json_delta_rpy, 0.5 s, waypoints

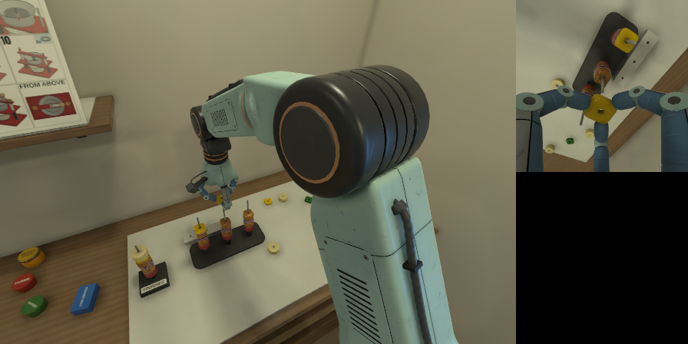R 505 66 234, 1 0 -100, 100 0 1, 30, tips 0 -23 132, 19 10 132, -21 11 132. Base. Camera 47 172 695, 71 -35 -61, -44 -90 0

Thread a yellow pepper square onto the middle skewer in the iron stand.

{"arm": {"position": {"x": 2.7, "y": 0.2, "z": -40.3}, "rotation": {"roll": 0.1, "pitch": 0.1, "yaw": -0.1}, "grip": 0.10, "thumb": {"thumb_x": 0.0, "thumb_y": 2.6, "thumb_z": -1.3}, "index": {"index_x": -6.4, "index_y": -2.6, "index_z": -3.2}, "middle": {"middle_x": 6.1, "middle_y": -2.7, "middle_z": -3.1}}, "base": {"forward": -0.5, "left": -0.1, "turn_left": 0.0}}
